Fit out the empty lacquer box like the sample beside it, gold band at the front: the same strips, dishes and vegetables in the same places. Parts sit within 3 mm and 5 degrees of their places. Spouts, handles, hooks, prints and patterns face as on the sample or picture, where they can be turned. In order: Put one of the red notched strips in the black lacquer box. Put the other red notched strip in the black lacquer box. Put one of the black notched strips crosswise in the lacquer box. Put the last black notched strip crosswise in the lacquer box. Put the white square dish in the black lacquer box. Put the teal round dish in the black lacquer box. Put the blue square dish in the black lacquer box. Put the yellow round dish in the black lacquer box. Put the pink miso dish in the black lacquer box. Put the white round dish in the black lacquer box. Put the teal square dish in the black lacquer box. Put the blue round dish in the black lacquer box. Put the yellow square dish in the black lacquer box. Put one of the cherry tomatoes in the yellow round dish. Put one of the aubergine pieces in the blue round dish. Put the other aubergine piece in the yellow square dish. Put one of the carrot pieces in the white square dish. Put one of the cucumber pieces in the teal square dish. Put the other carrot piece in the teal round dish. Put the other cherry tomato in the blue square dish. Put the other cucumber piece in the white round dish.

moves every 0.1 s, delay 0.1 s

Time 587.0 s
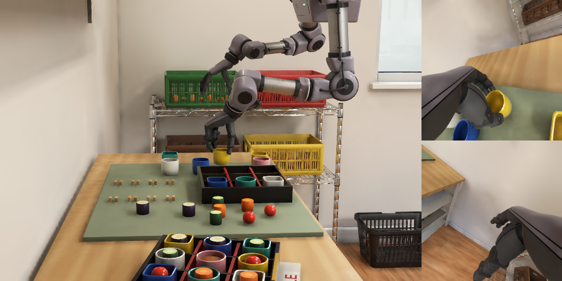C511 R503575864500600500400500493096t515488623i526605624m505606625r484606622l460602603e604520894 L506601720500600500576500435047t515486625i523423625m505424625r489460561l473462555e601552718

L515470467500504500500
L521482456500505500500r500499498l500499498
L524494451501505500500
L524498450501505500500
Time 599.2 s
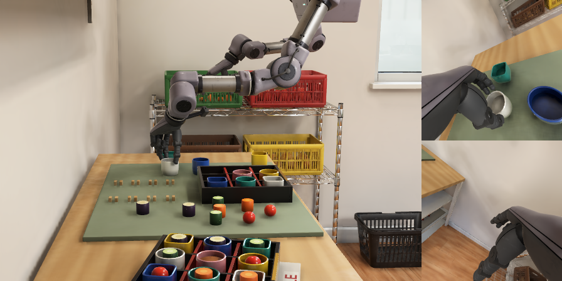C511 R503575864500600500400500493096t515488623i526605624m505606625r484606622l460602603e604521894 L466606695500600500557500418050t515486624i523421626m505421626r489460566l473463559e551541698

Lt501500500i500500499m500502499
Lt501495499i500502499m500503498r500500499l500500499
Lt501488499i500504500m500504499r500500497l500500497
Lt500488499i500505500m500505499
L500498500t500488499i500506500m500507499r500500497l500500497
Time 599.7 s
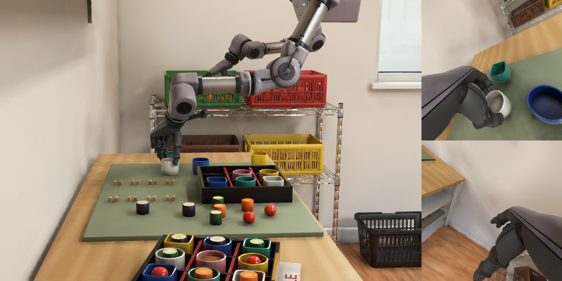C511 R503575864500600500400500493096t515488623i526605624m505606625r484606622l460602603e604521894 L466607695500600500557500418048t515485624i523422625m505422625r489460564l473463557e551541698

L500490500r500500497l500500498
L501478497l500500498
L507467489r500500497l500500498
L516463478
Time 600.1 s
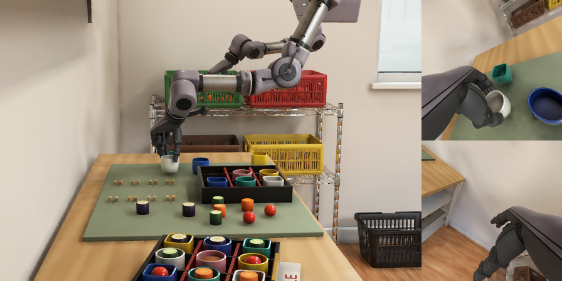C511 R503575864500600500400500493096t515488623i526605624m505606625r484606622l460602603e604520894 L467601694500600500557500418047t515485624i523423626m505423625r489460561l473463555e555542695

L525474467t501488498r500499497l500499498
L530488459
L534497456
L534499455r500499499l500499499
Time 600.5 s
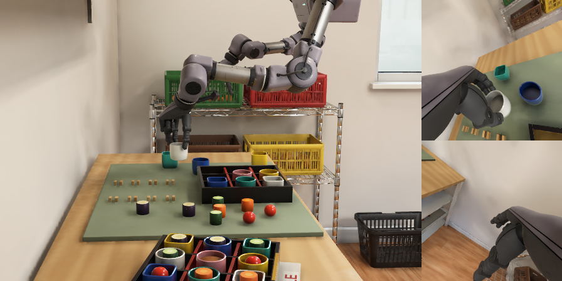C511 R503575864500600500400500493096t515488623i526605624m505606625r484606622l460602603e604520894 L477592680500600500557500418047t515485624i523423626m505423625r488459557l473462553e567540680

L535500454
L534500455
L533501456t500488499r500499499l500499499
L531503459
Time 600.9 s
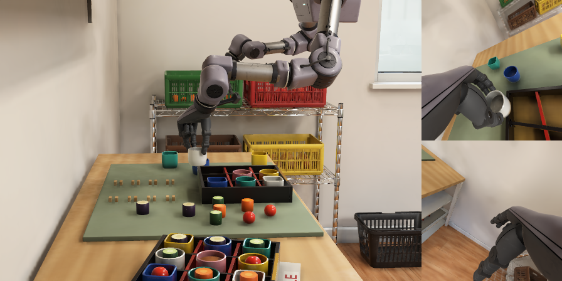C511 R503575864500600500400500493096t515488623i526605624m505606625r484606622l460602603e604520894 L492592662500600500557500418047t515485624i523423626m505423625r488458557l472461552e580531663

L524506468
L515509480
L506507492
hold
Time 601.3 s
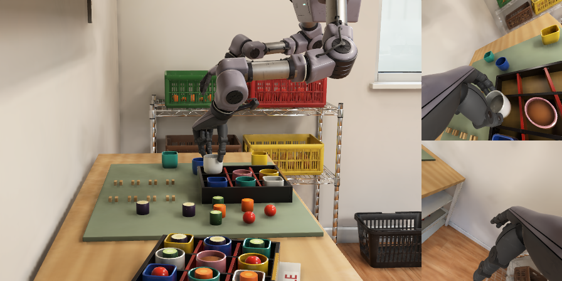C511 R503575864500600500400500493096t515488623i526605624m505606625r484606622l460602603e604520894 L501595650500600500557500418047t514485624i523423626m505423625r488457556l472460551e584527658

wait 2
L500500500
hold
L500503500
L500509500501500500500
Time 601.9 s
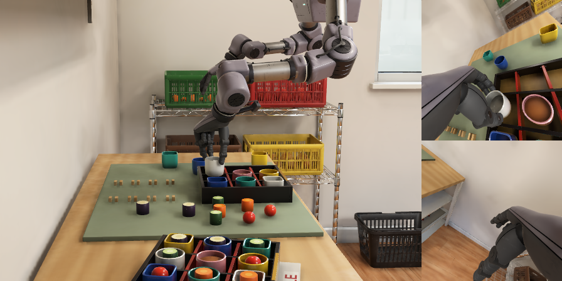C511 R503575864500600500400500493096t515488623i526605624m505606625r484606622l460602603e604521894 L501595650500600500557500418047t514485624i523423626m505423625r488457556l472460551e584527658

L500516500
L500521500501500500500
L500519501501500500500t502488499
L500514501
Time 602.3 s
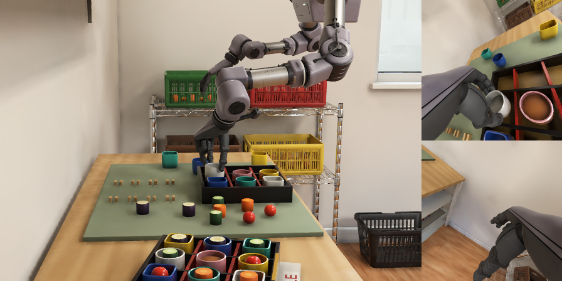C511 R503575864500600500400500493096t515488623i526605624m505606625r484606622l460602603e604521894 L501602650500600502557501418047t514485624i523423626m505423625r488457556l472460551e580530662

L500507500
hold
hold
L501500499t501491499i500504499m500505499
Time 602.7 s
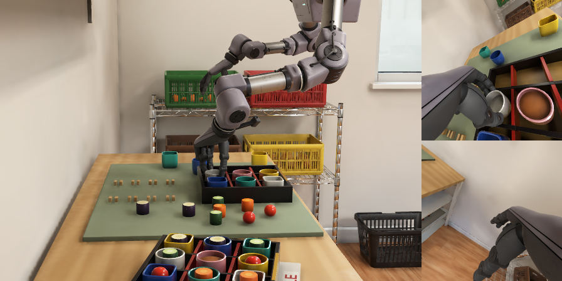C511 R503575864500600500400500493096t515488623i526605624m505606625r484606622l460602603e604521894 L501605650500600502557502418047t515485625i523423626m505423625r488457556l472460551e579531663

Lt500497500i500501500m500502500
L500500498t500501500i500499500m500499500
L500500499
Lt500501500m500499500
Lt500501500i500499500
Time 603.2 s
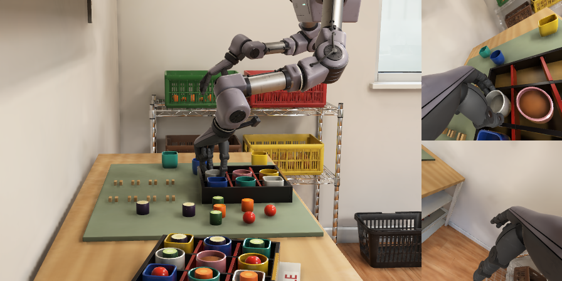C511 R503575864500600500400500493096t515488623i526605624m505606625r484606622l460602603e604521894 L501605650500600502557502418051t515487625i523421626m505421626r488457556l472460551e579531663

Lt500503500i500497500m500497500
L500498500t500506500i501492500m500493500r500501503l500501502
L500489500500501500500t500506500r500502506l501502505
L499480502500503500500i500496500r500503506l501502506
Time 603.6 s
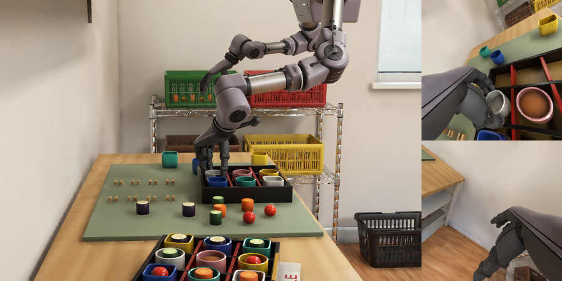C511 R503575864500600500400500493096t515488623i526605624m505606625r484606622l460602603e604521894 L501603650500600502556502417062t515492625i524414626m505415626r488459559l473461553e580530662

L492477514500506500500t500501500r500501506l500501505
L484480529500508500500r500500504l500500503
L478488542500509500500r500500503l500500502
L475496548500509500500
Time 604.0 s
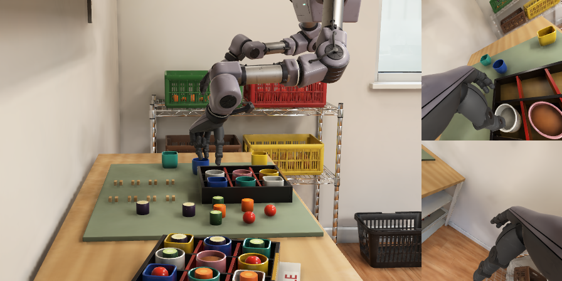C511 R503575864500600500400500493096t515488623i526605624m505606625r484606622l460602603e604521894 L495595660501600501547501412064t515493625i524413626m505414626r489460565l473462558e578532665

L474500550500510500500r500500501l500500501
L473500550500510500500
L474499549500509500500
L474500551500509500500
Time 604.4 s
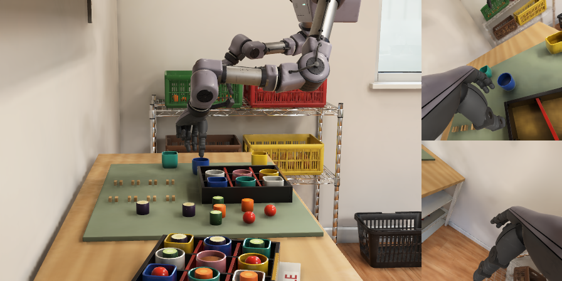C511 R503575864500600500400500493096t515488623i526605624m505606625r484606622l460602603e605521894 L484595681501600501535501406064t515493625i524413626m505414626r489460566l473462559e565540681

L474500551499510500500
L474500549499510500500
L474499549500509501500
L474501550500509501500
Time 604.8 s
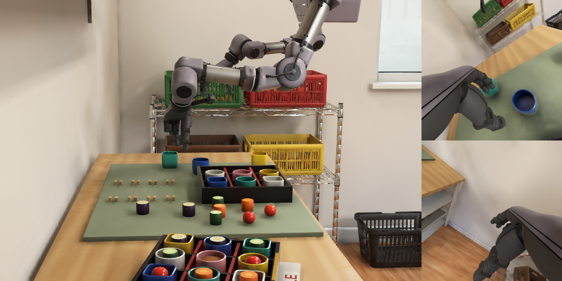C511 R503575864500600500400500493096t515488623i526605624m505606625r484606622l460602603e605521894 L473595701500600501522501402064t515493625i524413626m505414626r489460566l473462559e552541699

L475506547499510500500
L478511540499509500500
L486516526500507500500
L495518511500504500500
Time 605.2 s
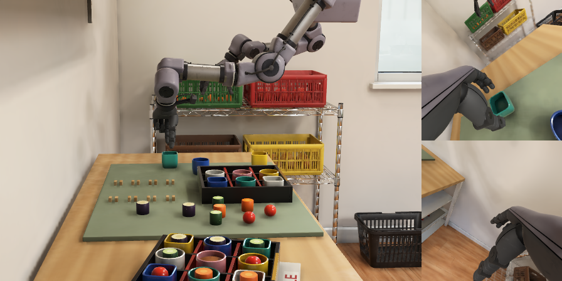C511 R503575865500600500400500493096t515488623i526605624m505606625r484606622l460602603e605521894 L464599718500600500509500400064t515493625i524413626m505414626r489460566l473462559e539536712

L499512502
hold
L500501500500500501500
hold
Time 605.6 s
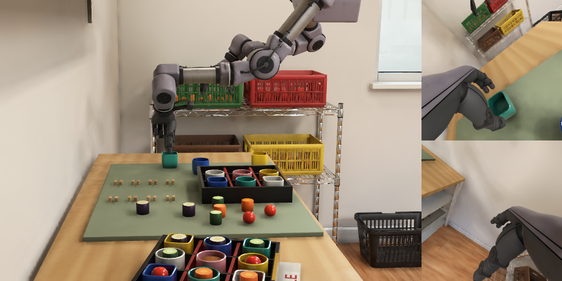C511 R503575864500600500400500493096t515488623i526605624m505606625r484606622l460602603e604521894 L464603719500600500508500400064t515493625i524413626m505414626r489460566l473462559e538535712

Lm500502500
L500506500t500496500i500504500m500506500
L500511500t500493500i499507500m500509500
L500511500t500490500i499510500m500510500
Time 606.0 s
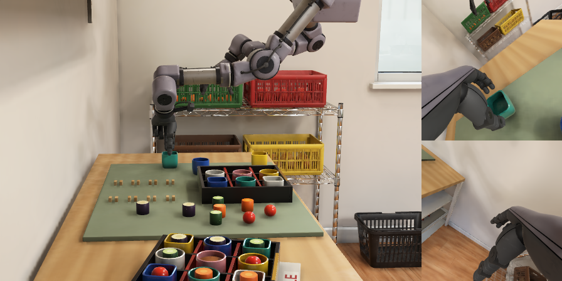C511 R503575864500600500400500493096t515488623i526605624m505606625r484606622l460602603e604521894 L464605719500600500508500400056t515489625i524417626m505419626r489460566l473462559e537535712

L499507500t500491500i499509500m500506500
L500504500t500502500i500504500m500500499
Lt500498499i500501499m500502499
Lt500493499i500503499m500505499r500500498l500500499
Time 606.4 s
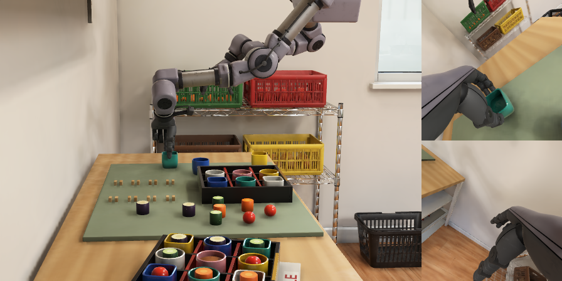C511 R503575864500600500400500493096t515488623i526605624m505606625r484606622l460602603e604521894 L464607719500600500508500400050t515487625i523422626m505422625r489460566l473462559e536534712

Lt501488498i500505499m500506499r500500497l500500497
Lt501488499m500506499r500500497
L500499499t501488499i500506500m500507499r500500497l500500498
L500489500r500500497l500500498
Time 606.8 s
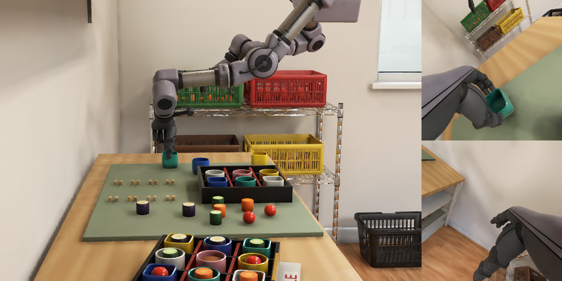C511 R503575864500600500400500493096t515488623i526605624m505606625r484606622l460602603e604521894 L464607719500600500508500400048t515486624i523423625m505423625r489460562l473462556e536534712

L501477500r500500497l500500498
L503463498r500500497l500500498
L508456494
L523468484r500499498l500499498
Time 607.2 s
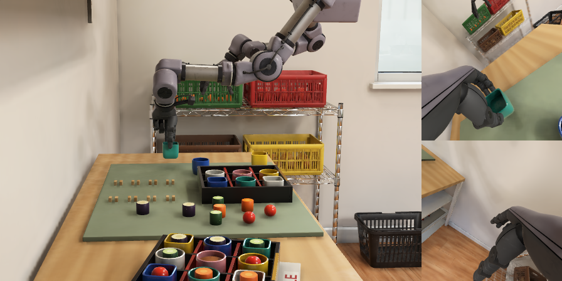C511 R503575864500600500400500493096t515488623i526605624m505606625r484606622l460602603e604520894 L466594718499600500508500400047t515486624i523423626m505424626r489460559l473462554e541538712

L539487474
L549499469
L549500468r500499498l500499498
L548500468
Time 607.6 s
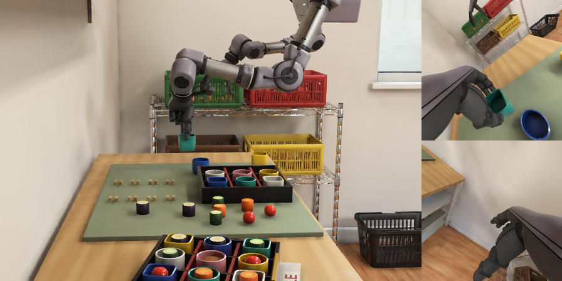C511 R503575864500600500400500493096t515488623i526605624m505606625r484606622l460602603e604520894 L484590706499600500508500400047t515486624i523423626m505424626r488459557l473461552e560545700

L548501468
L548500468
L548500468
L549500468
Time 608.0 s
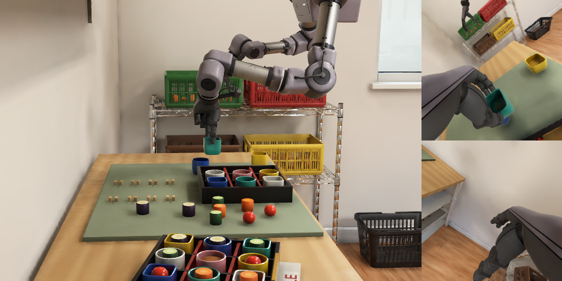C511 R503575864500600500400500493096t515488623i526605624m505606625r484606622l460602603e604520894 L504590693499600500508500400047t515486624i523423626m505424626r488458556l472460551e582543681

L547501469500499500500
L548500469
L549500468
L547500469
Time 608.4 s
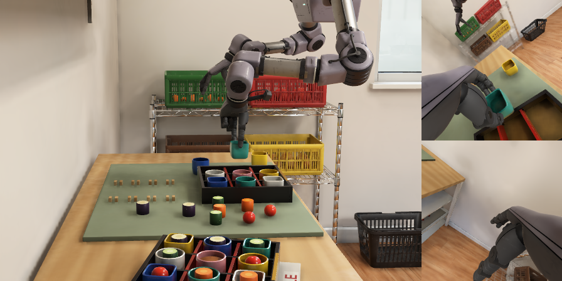C511 R503575864500600500400500493096t515488623i526605624m505606625r484606622l460602603e604520894 L524590681499600499508499400047t515486624i523423626m505424626r488458556l472460551e602526659

L543502471
L529509480
L515514489
L505511499
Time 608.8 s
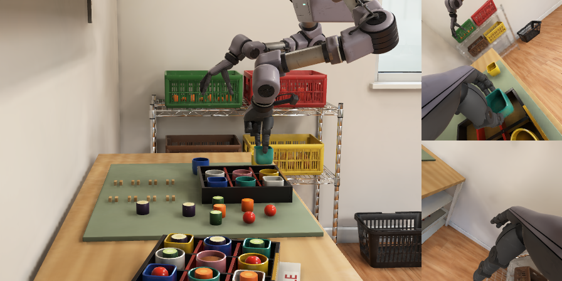C511 R503575864500600500400500493096t515488623i526605624m505606625r484606622l460602603e604520894 L537594672499600500508500400047t515486624i523423626m505424626r488458556l472460551e608510648

hold
L500501499
hold
hold
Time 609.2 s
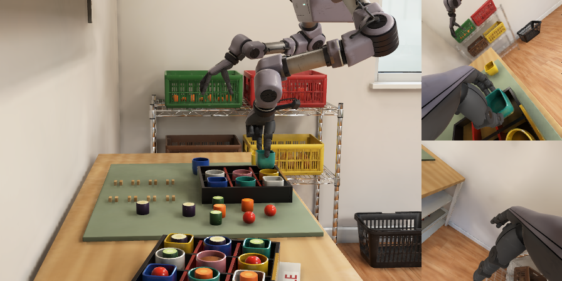C511 R503575864500600500400500493096t515488623i526605624m505606625r484606622l460602603e604521894 L537595672500600500508500400047t515486624i523423626m505424626r488458556l472460551e609512649

L499506500500501499500
L499513500501502499500
L499519502501502499500
L500520501500502500500
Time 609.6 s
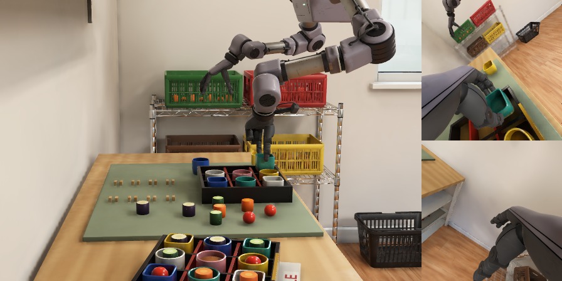C511 R503575864500600500400500493096t515488623i526605624m505606625r484606622l460602603e604521894 L537600672501600501506501400047t515486624i523423626m505424626r488458556l472460551e608519654

L500516501
L500511500500501500500
hold
hold
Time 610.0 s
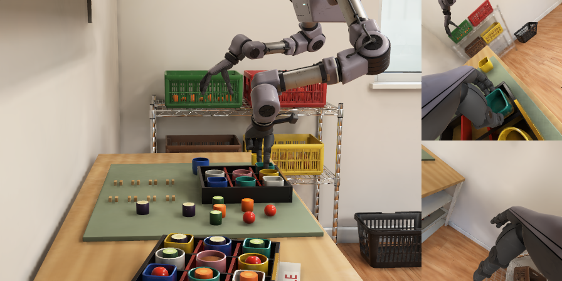C511 R503575864500600500400500493096t515488623i526605624m505606625r484606622l460602603e604521894 L537605673501600501505501400047t515486624i523423626m505424626r488458556l472460551e607525658

L500500500
hold
Lt501491499i500504499m500505499r500499500l500499500
Lt500497500i500501500m500502500l500499500
L499499500t500501500i500499500m500499500r500501500l500501500
Lr500501500l500501500
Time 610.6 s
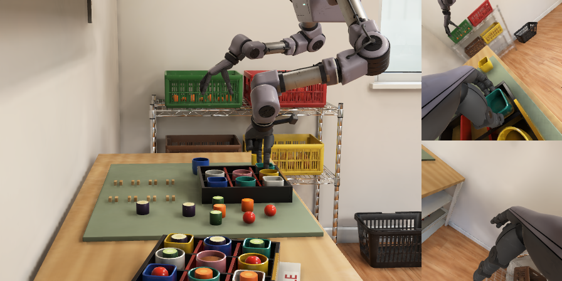C511 R503575864500600500400500493096t515488623i526605624m505606625r484606622l460602603e604521894 L537605672501600501505501400049t515487625i523423626m505423626r488458556l472460551e607525658

Li500499500m500499500
Lt500501500i500499500m500499500
Lt500503500i500497500m500497500
Lt500507500i501493500m500492500r500501503l500501502
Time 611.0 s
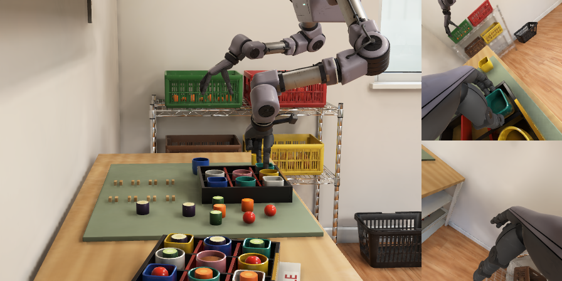C511 R503575864500600500400500493096t515488623i526605624m505606625r484606622l460602603e604521894 L537605672501600501505501400053t515489625i523421626m505421626r488458556l472461551e607525658

L500498500i501492500m500492500r500501505l500501504
L500489500t500502500r500500507l500501506
L498480501i500498500r500501506l500501505
L486478507500499500500r500501505l500501504
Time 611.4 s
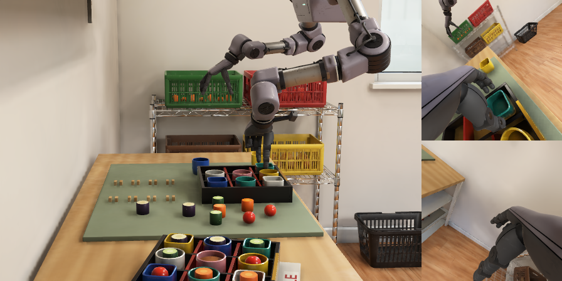C511 R503575864500600500400500493096t515488623i526605624m505606625r484606622l460602603e604520894 L537600673500600501505501400065t515494625i524413626m505414626r489459563l473462557e608521655

L472481515
L459488523
L454496525l500500501
L452500526500499500500
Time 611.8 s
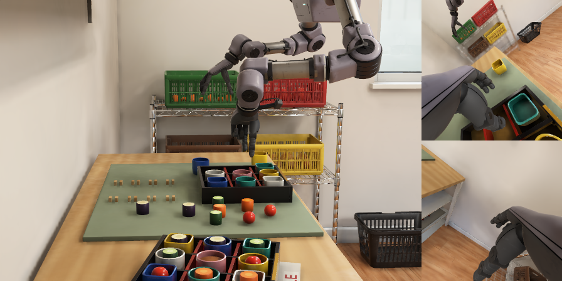C511 R503575864500600500400500493096t515488623i526605624m505606625r484606622l460602603e605521894 L522595680501600501506501400065t515493625i524413626m505414626r489460566l473463559e598532664

L451500526
L451500526499499500500
L452501526
L455506524499499501500
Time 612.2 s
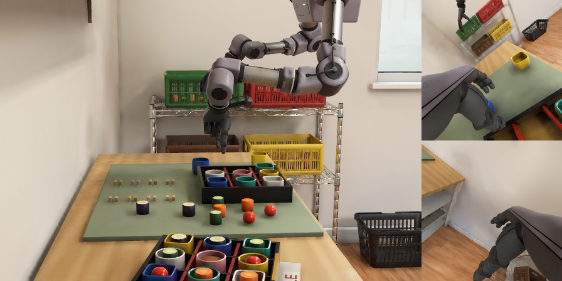C511 R503575864500600500400500493096t515488623i526605624m505606625r484606622l460602603e605521894 L501595691501600501507501400065t515493625i524414626m505414626r489460566l473463560e577544683

L461512520
L475517513
L489517506
L498512501
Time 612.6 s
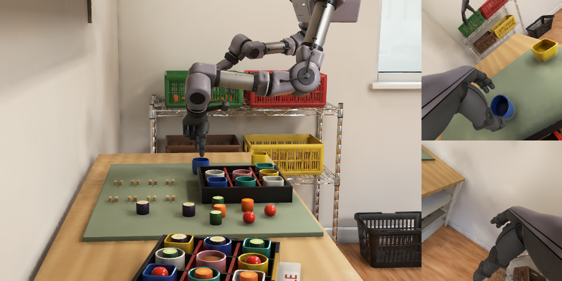C511 R503575864500600500400500493096t515488623i526605624m505606625r484606622l460602603e604521894 L490601697500600500508500400065t515493625i524414626m505413626r489460566l473463560e565545693

hold
hold
hold
L500506499t500499500m500502500
L500512500t500495500i500504500m500506500
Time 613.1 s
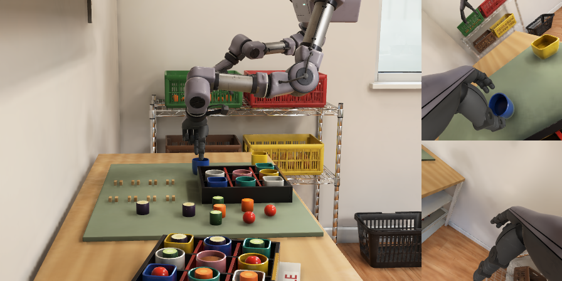C511 R503575864500600500400500493096t515488623i526605624m505606625r484606622l460602603e604521894 L490603697500600500508500400065t515493625i524414626m505414626r489460566l473463560e564545694

L500512500t500492500i499507500m500509500
L500508500t500490500i499510500m500510500
Lt500491500i499509500m500506500
Lt500502500i500504500m500501500
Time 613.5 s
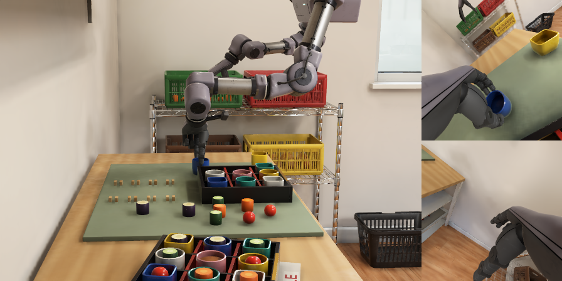C511 R503575864500600500400500493096t515488623i526605624m505606625r484606622l460602603e604521894 L490607697500600500508500400049t515486625i523422626m505422626r489460566l473463560e563545695

Lt500498500m500503499
Lt500492499i500503499m500505498r500499498l500499498
Lt501487498i500505499m500506498r500500497l500500497
L500498500r500500497
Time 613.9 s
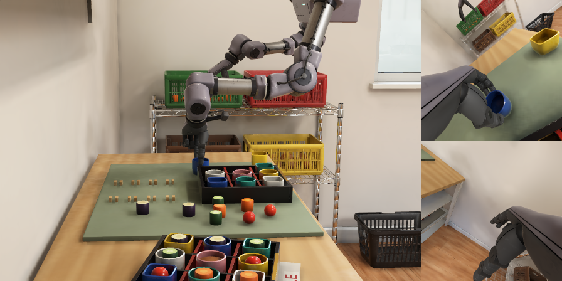C511 R503575864500600500400500493096t515488623i526605624m505606625r484606622l460602603e604521894 L490607697500600500508500400048t515486624i523423625m505424625r489460564l473462558e563545695

L500489500t501487498i500507499m500507498r500500497l500500498
L500477500t501488499m500507499r500500497l500500498
L503463497r500500497l500500498
L508457493
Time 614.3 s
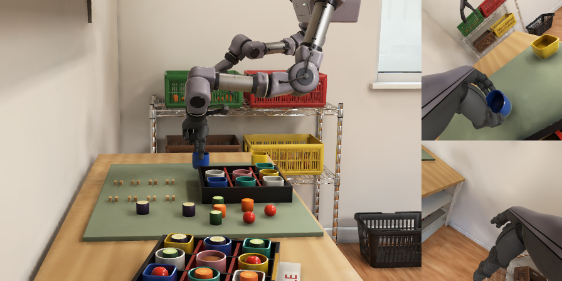C511 R503575864500600500400500493096t515488623i526605624m505606625r484606622l460602603e604520894 L490598697499600500508500400047t515486624i523423625m505424626r489460560l473463555e566545692

L521469480r500499497l500499498
L534486468
L542498461
L542500460r500499499l500499498
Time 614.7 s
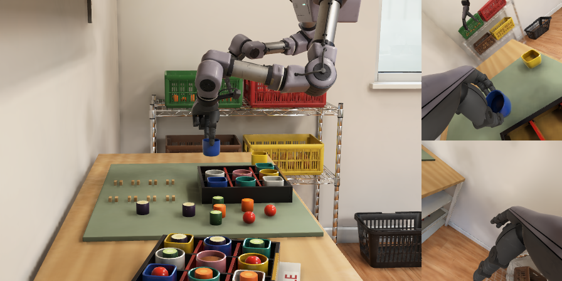C511 R503575864500600500400500493096t515488623i526605624m505606625r484606622l460602603e604520894 L502590686500600500508500400047t515486624i523423625m505424626r488459557l473462553e579540676

L541501460
L537503464
L525509476i500506499r500499499l500499499
L513515488
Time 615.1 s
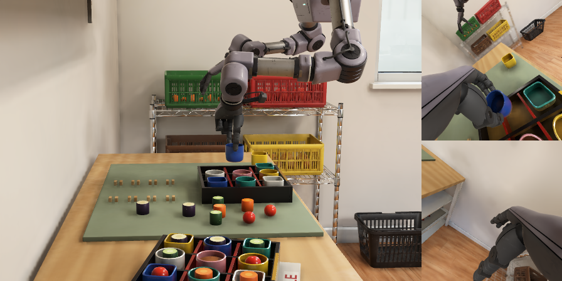C511 R503575864500600500400500492096t515488623i526605624m505606625r484606622l460602603e604520894 L517592671500600500508500400047t515486624i523423625m505424626r488458556l472461551e593528660

L504511497
hold
L500500500
hold
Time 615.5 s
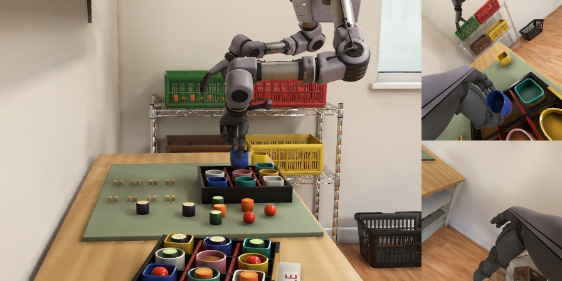C511 R503575864500600500400500493096t515488623i526605624m505606625r484606622l460602603e604521894 L518595670500600500508500400047t515486624i523423625m505424626r488457556l472460551e594529660

hold
hold
L499506500
L499513500
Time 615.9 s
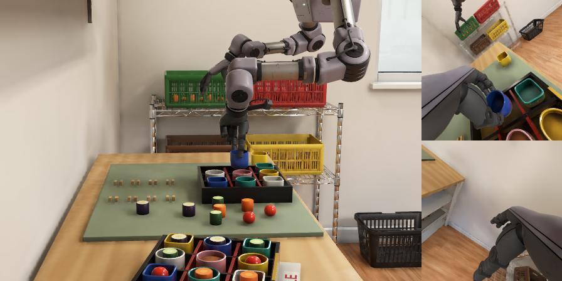C511 R503575864500600500400500493096t515488623i526605624m505606625r484606622l460602603e604521894 L518596670500600500508500400047t515486624i523423625m505424626r488457556l472460551e594530661

L500519501500500501500
L500521501
L500517501
L499510500
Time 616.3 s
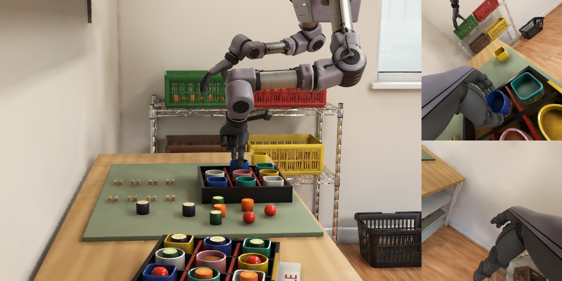C511 R503575864500600500400500493096t515488623i526605624m505606625r484606622l460602603e604521894 L518604671499600500508500400047t515486624i523423625m505424626r488457556l472460551e592534666

L500504499
hold
hold
Lt500490499i500504500m500505499
Lt500497500i500501500m500502500
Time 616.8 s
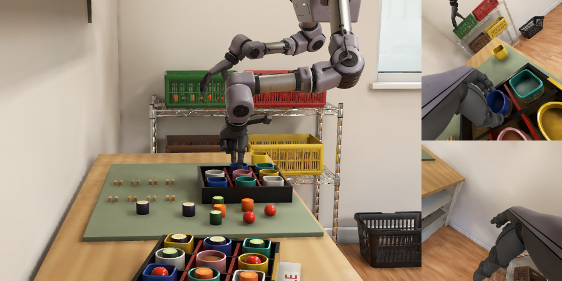C511 R503575864500600500400500493096t515488623i526605624m505606625r484606622l460602603e604521894 L518605671499600500508500400047t515486624i523423625m505424626r488457556l472460551e591535667

L500499500t500501500i500499500m500499500
hold
Lt500501500i500499500m500499500
Li500499500m500499500
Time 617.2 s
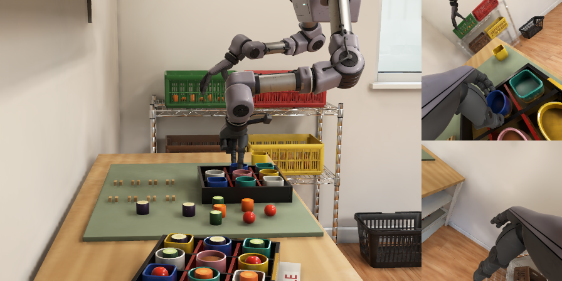C511 R503575864500600500400500493096t515488623i526605624m505606625r484606622l460602603e604521894 L518604671499600500508500400050t515488625i523422625m505423626r488457556l472460551e591535667

Lt500503500i500497500m500497500
L500498500t500506500i501494500m500492500r500501503l500501502
L500490500i501493500m500492500r500502506l501502505
L501481502t500502500m500494499r500503507l501502506
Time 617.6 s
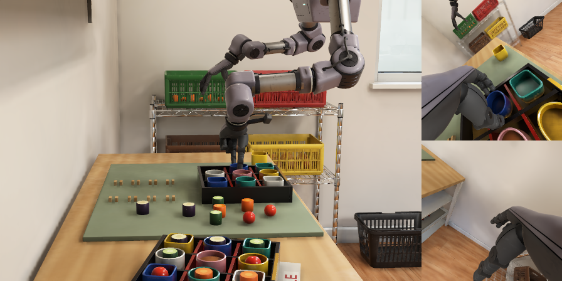C511 R503575864500600500400500493096t515488623i526605624m505606625r484606622l460602603e604521894 L518604671499600500508500400060t515492625i524417625m505417626r488458558l472461552e592534666

L506478514500501500500r500501506l500501505
L511481529500503500500r500500504l500500503
L517489543500503500500l500500502
L519496549500503500500
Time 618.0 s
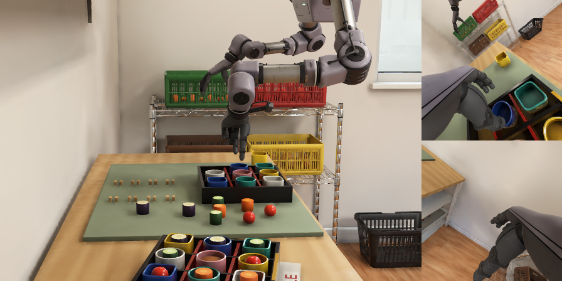C511 R503575864500600500400500493096t515488623i526605624m505606625r484606622l460602603e604521894 L521595679499600499505499400064t515493625i524414625m505413625r489460565l473462558e599532665

L520500550501503499500r500500501l500500501
L519500551501503499500
L520500552500503499500
L520501551500503500500
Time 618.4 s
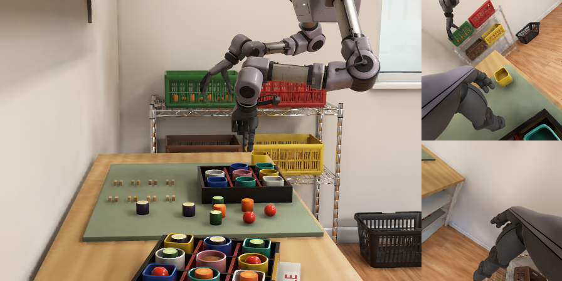C511 R503575864500600500400500493096t515488623i526605624m505606625r484606622l460602603e604521894 L529595700499600500501500400064t515493625i524414625m505413625r489460566l473462559e607541681

L518506548500503500500
L516513541500503499500
L510517526500503499500
L505518512
